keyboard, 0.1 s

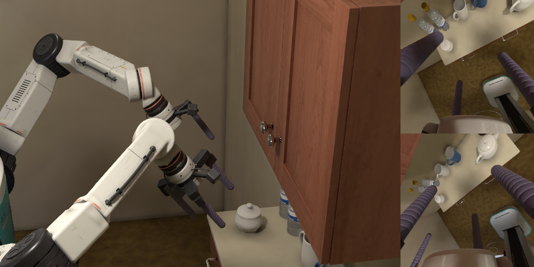R 33 872 1271, 56 82 13, 22 0 -97, 116. L -21 874 1543, 57 82 -1, -10 6 -99, 116. Camera 2184, 0 47 88, 100 0 0

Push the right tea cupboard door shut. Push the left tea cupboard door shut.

esc
